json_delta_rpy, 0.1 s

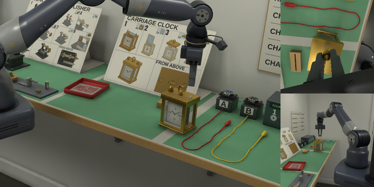R 564 -385 180, 0 0 -100, -80 -60 0, 16. Camera -561 -1279 697, 66 66 -37, 72 -69 6

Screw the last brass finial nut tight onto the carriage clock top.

{"arm": {"position": {"x": 0.2, "y": -1.4, "z": -4.3}, "rotation": {"roll": 0.0, "pitch": 0.0, "yaw": 0.2}, "grip": 0.00}}
